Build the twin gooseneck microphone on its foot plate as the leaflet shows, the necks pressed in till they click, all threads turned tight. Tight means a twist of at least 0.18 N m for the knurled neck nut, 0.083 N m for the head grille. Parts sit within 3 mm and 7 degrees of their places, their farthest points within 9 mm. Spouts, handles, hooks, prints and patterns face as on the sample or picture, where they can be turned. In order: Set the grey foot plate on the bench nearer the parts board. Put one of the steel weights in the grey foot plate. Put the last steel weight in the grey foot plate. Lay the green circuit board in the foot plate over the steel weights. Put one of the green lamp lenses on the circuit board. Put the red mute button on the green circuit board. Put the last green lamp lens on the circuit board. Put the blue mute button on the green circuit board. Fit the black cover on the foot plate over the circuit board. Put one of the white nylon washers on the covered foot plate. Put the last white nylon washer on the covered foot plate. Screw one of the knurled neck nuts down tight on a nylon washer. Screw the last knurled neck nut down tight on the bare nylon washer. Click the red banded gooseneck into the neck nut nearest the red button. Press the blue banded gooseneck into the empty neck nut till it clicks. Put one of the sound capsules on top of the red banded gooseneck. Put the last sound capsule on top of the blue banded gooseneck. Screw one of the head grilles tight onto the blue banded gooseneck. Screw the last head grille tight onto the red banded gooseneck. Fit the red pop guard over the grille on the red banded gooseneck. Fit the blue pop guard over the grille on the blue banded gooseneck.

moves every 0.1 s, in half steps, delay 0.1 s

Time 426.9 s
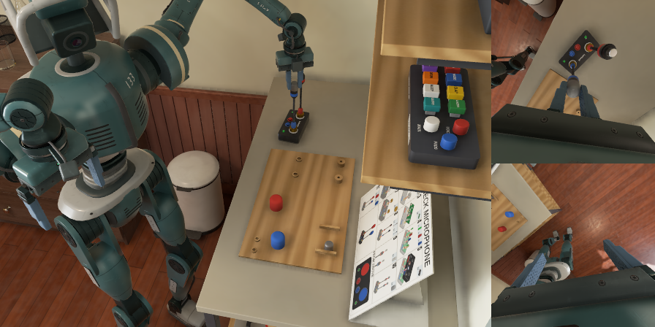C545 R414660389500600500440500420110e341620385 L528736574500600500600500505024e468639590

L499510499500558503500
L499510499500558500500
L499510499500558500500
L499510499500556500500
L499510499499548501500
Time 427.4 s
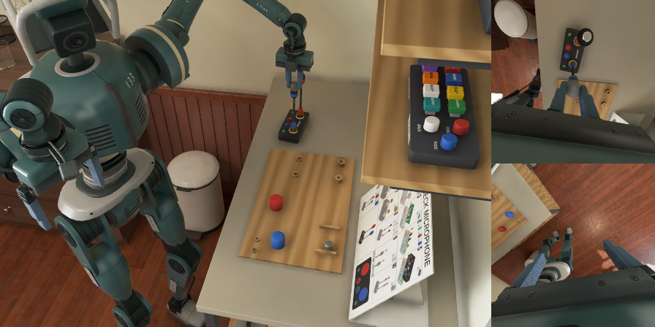C545 R414660389500600500440500420110e341620385 L528736574500600500589500454024e467642591

L503502500500488500500
L503502500500470500500
hold
L500502500
hold
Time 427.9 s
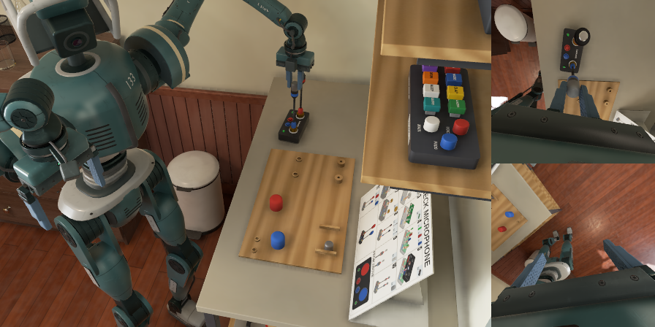C545 R415660389500600500440500420110e341620385 L529736574500600500591500458024e467642591

L500502500500502500500
L499506501500512500500
L497510500499526499500
L497510500500538500500
L500510500499544501500
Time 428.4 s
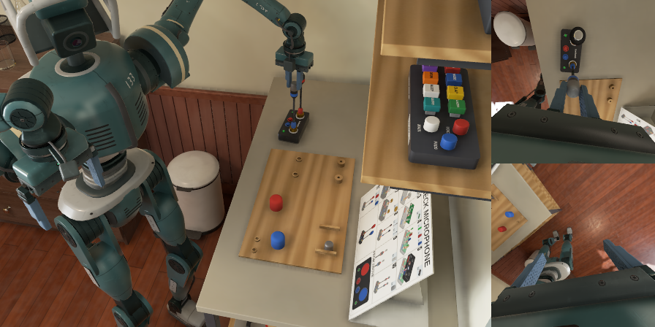C545 R414660389500600500440500420110e341620385 L528736574501600500583499444024e467642592

L500510500499542501500
L500510500500534500500
L500508500500520500500
L500508500
hold
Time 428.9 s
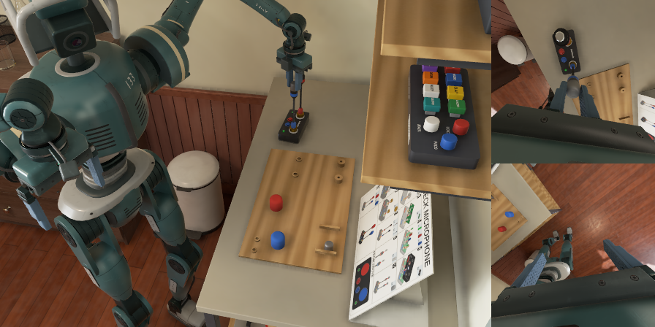C545 R414660389500600500440500420110e341620385 L528736574501600500568499427024e466643592

hold
L500510500500512500500
L500512500500522500500
L499512499499528501500
L499512499499528501500
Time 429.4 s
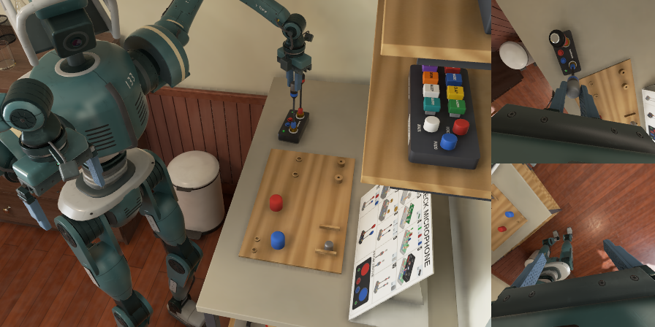C545 R414660389500600500440500420110e341620385 L528736574501600500558499419024e466643593

L500510500500518503500
hold
hold
L500510500500502500500
hold
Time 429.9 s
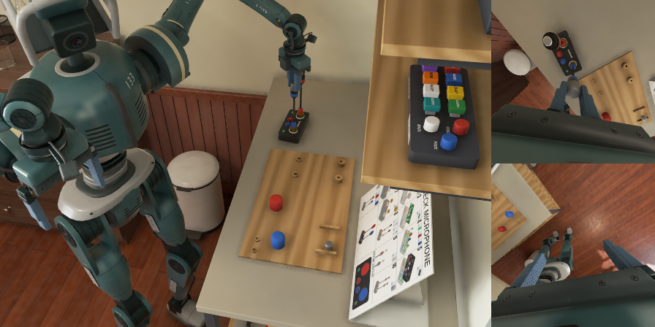C545 R414660389500600500440500420110e341620385 L528736574500600500552500414024e466644593

hold
L500512500500510500500
L500514500500518500500
L499514499499524501500
L499512499499524501500
L500512500499516501500
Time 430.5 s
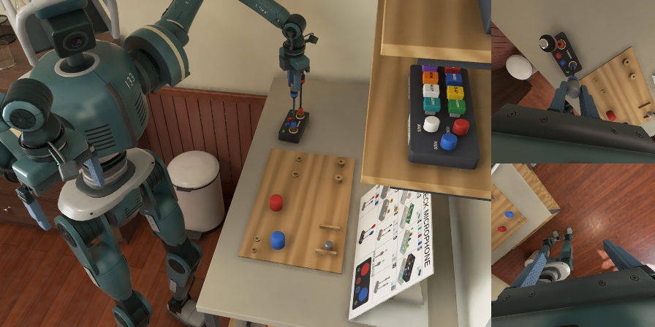C545 R414660389500600500440500420110e341620385 L528736574501600500541500409024e466644593

hold
hold
hold
L500508500
L499504499499500501511
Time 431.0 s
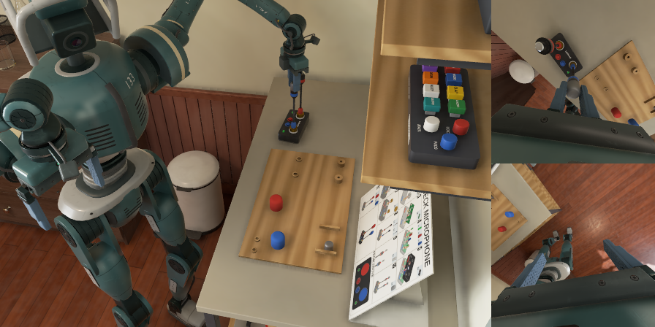C545 R414660389500600500440500420110e341620385 L528736574501600500537500407024e466644593

hold
L500502500
L500498500500500500500
L500496500
L500482500
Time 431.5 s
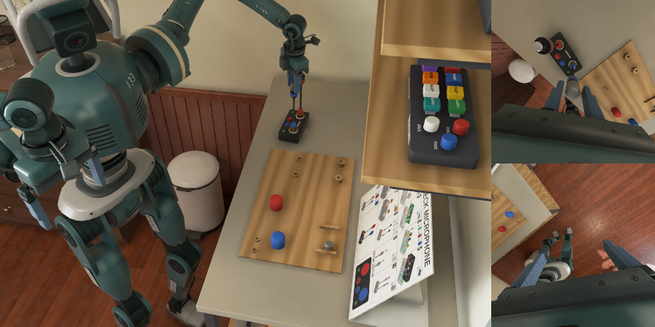C545 R415660389500600500440500420110e341620385 L528737574500600500537500407035e466644593

L500464497500500500504
L503450483500496500500
L505450463500492500500
L508474438500486500500
L511502415500482500500
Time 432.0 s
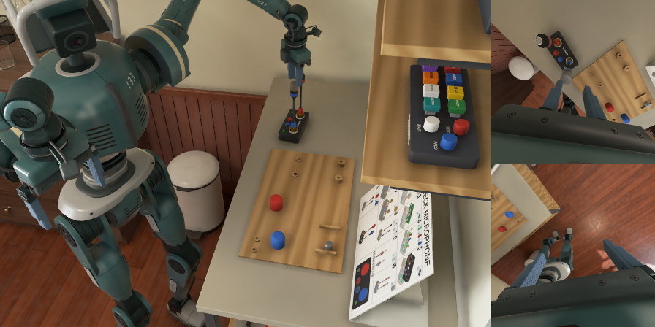C545 R415660389500600500440500420110e341620385 L529726566501600500542500409039e465642592

L515526402499478501500
L513538398499478501500
L513544398500478500500
L513544398500478500500
L515544397500476500500
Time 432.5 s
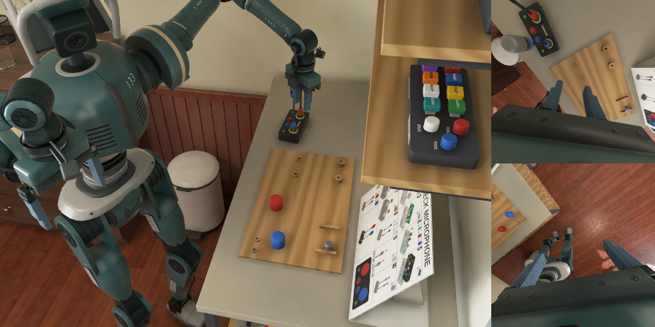C545 R415660389500600500440500420110e341620385 L533735540500600500559500419039e481658589

L515544397499476499500
L513546398499478499500e546660453
L512544397500478500500e542640435
L513542395500478500500e540618416
L515544394500478500500e535596411
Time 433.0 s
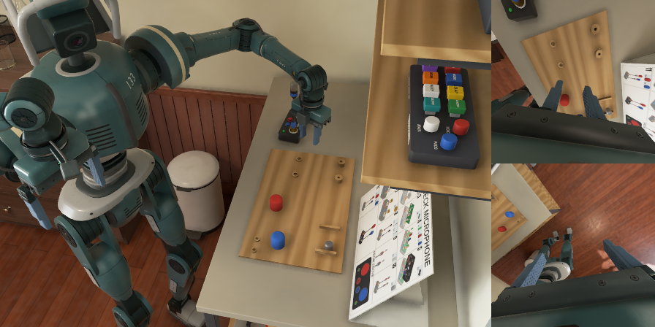C545 R415660389500600500440500420110e341620385 L536747513500600500575500433039e493695575

L513546395500478500500
L512544397499478499500
L512542397499478499500
L512542397500478500500
L513542398500480500500
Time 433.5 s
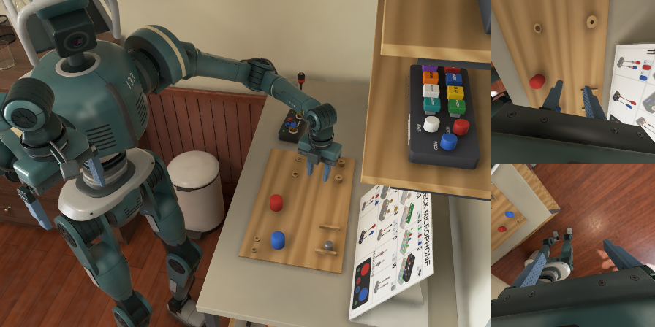C545 R415660389500600500440500420110e341620385 L540758486500600500587500450039e500711549

L513544398499480499500
L513544398499478499500
L515544399499478499500
L513548404499480499500
L512552414499482499500
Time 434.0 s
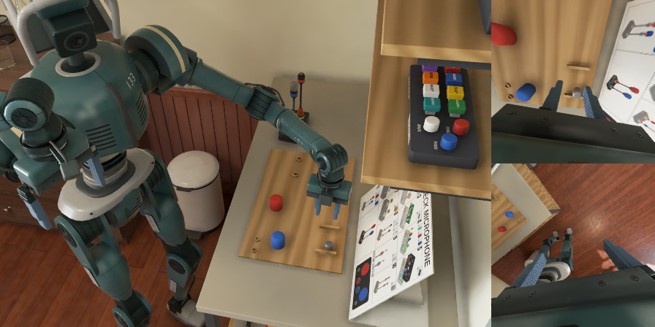C545 R415660389500600500440500420110e341620385 L543770459500600500595500468039e500715521

L508548441499486499500
L504540467500492500500
L503524489
L503510497
L503502500499500499500
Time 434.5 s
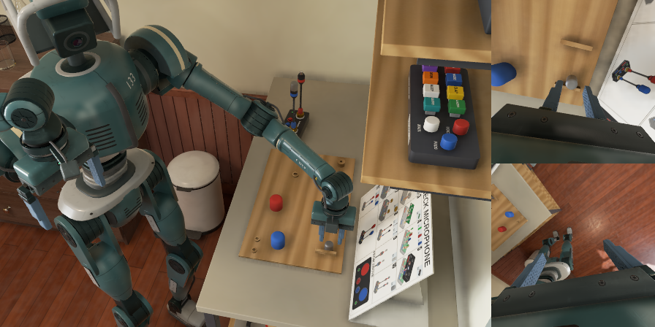C545 R415660389500600500440500420110e341620385 L544778450500600500597500474039e498714509

L500500500
hold
hold
L496514499
L493528499
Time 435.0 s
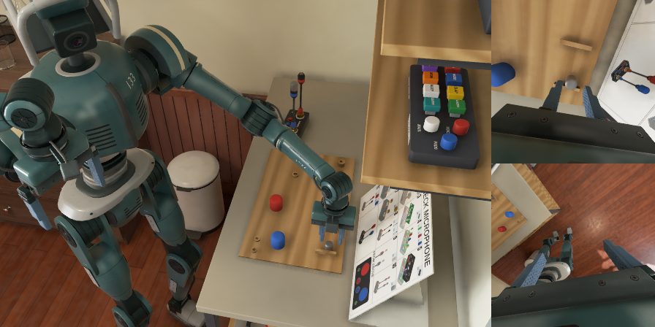C545 R415660389500600500440500420110e341620385 L544779450500600500597500474039e498715509

L493536499
L497534500
L500522500
hold
hold
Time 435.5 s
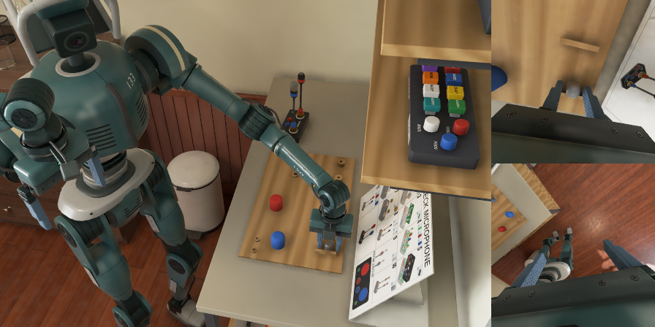C545 R415660389500600500440500420110e341620385 L544786450500600500597500474039e497716507

L500498500500500500477
hold
L500500500
hold
hold
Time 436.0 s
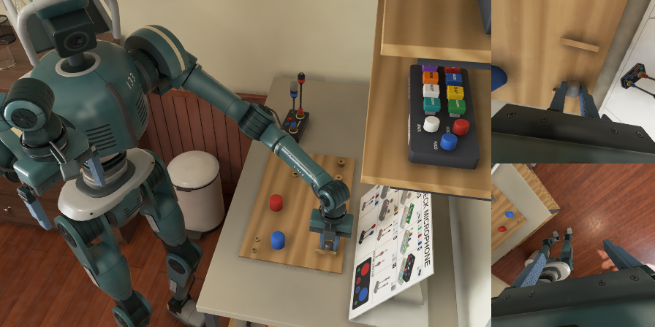C545 R415660389500600500440500420110e341620385 L544785450500600500597500474024e497716507

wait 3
L501482507500500500490
L504464518e506504531
L509450548e512504559
L512446576e513500583
L518448596e513496595
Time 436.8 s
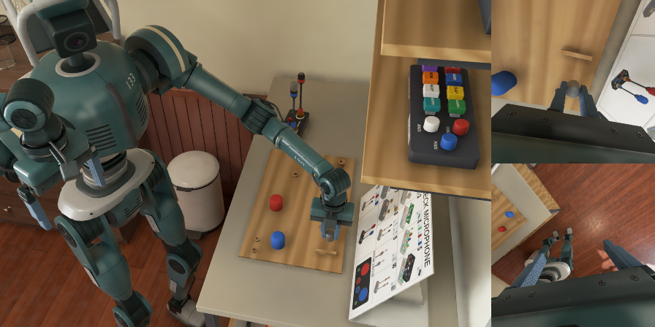C545 R415660389500600500440500420110e341620385 L545776459501600500597499474024e499717519

L518456605
L515460607
L512460607
L508460609
L502460609
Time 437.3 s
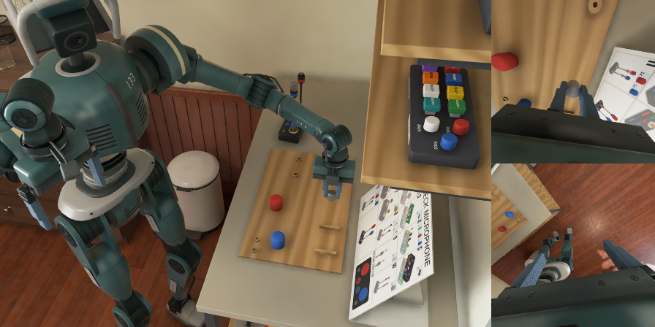C545 R415660389500600500440500420110e341620385 L549765487500600500597499474024e500713545

L499460609
L497460609500498500500
L497460609500494500500
L494460606501488501500
L494462600501470501500e471450572
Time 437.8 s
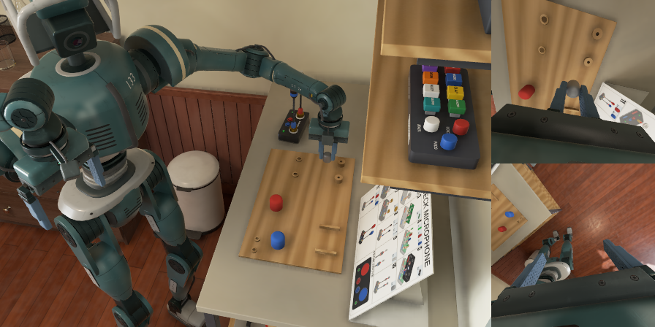C545 R415660389500600500440500420110e341620385 L548754516501600500598499479024e495701569

L494466595501450501500
L491468592500442503500
L489466591499442507500
L488466589497442509500
L488466589497442511500
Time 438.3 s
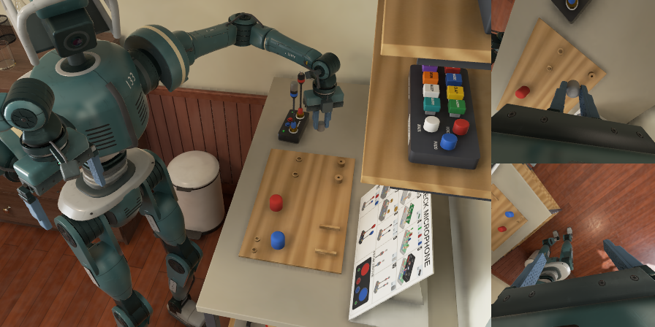C545 R415660389500600500440500420110e341620385 L545745540497600499596504527024e487680585

L486464588496442510500e483356511
L485462586494440509500
L484462588493440507500
L481464588492442509500
L479466586492442509500
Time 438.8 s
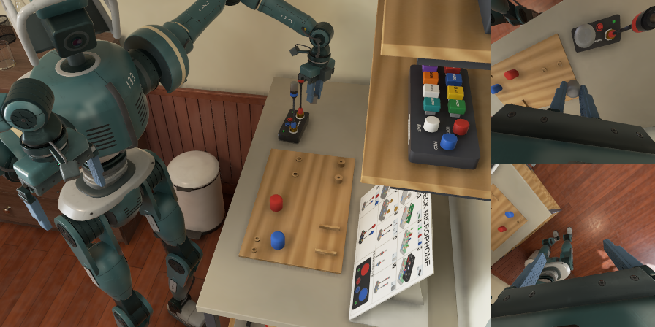C545 R415660389500600500440500420110e341620385 L541736563491599489568514572024e480651587

L477466584493442507500
L472468582492442506500
L471468581490444504500
L472474582490444504500
L474482575492448503500
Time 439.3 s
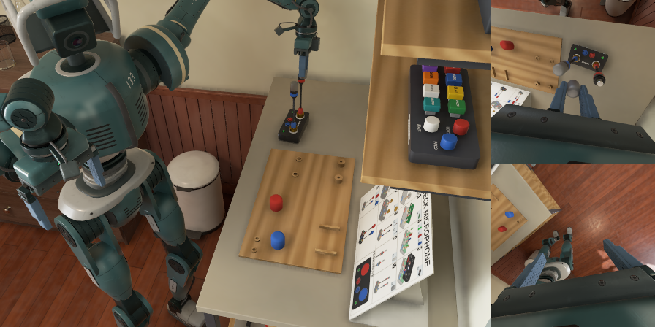C545 R415660389500600500440500420110e341620385 L535728585496597477521524595024e470641589

L481498557493460501500
L488510535496474501500
L494512517499486501500
hold
L500502500
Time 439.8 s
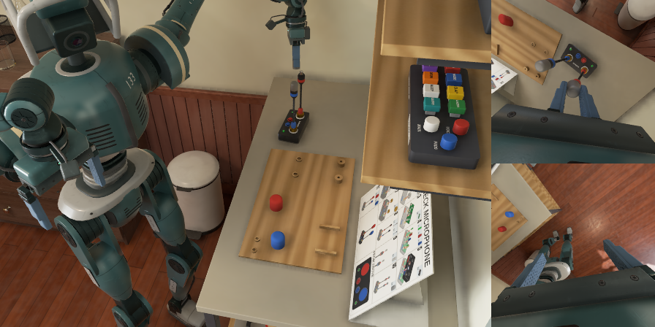C545 R415660389500600500440500420110e341620385 L532728594500596472499528596024e467641591

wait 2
L506502500
L508504500
L510504499
L510504501
L510504501
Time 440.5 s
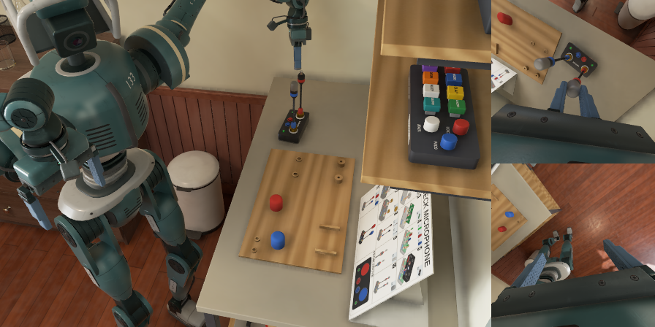C545 R415660389500600500440500420110e341620385 L533729594500596472500528596024e469643591

L511506500
L511506500
L508508500500502500500
L504508501
L501510501
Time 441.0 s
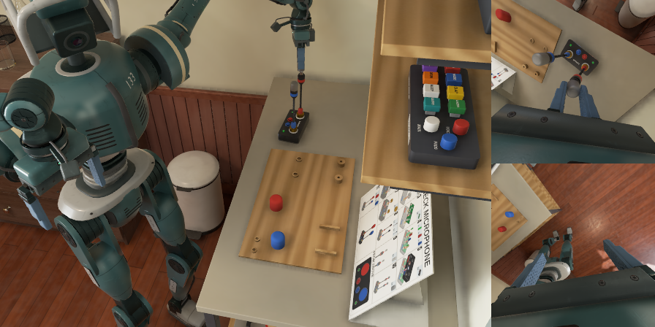C545 R415660389500600500440500420110e341620385 L536731594500596472500528596024e471645591

L499512501
L500512500
L500512500
L500508500
L499504499
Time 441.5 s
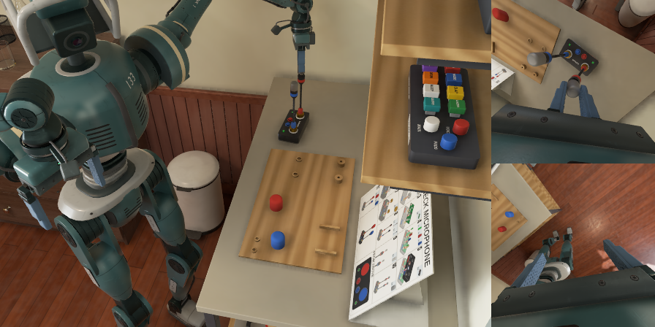C545 R415660389500600500440500420110e341620385 L536734594500596472500528596024e472647591

L500502497
L500500494
L500502494503500500500
L501504496507500499500
L500504497514500500500
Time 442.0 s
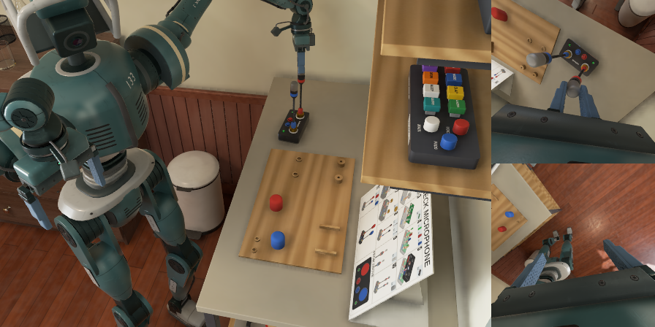C545 R415660389500600500440500420110e341620385 L536734594500597474500526597024e472646591

L500504497523500500500
L500504497530500501500
L499504499533500501500
L499504499524500501500
L500504500
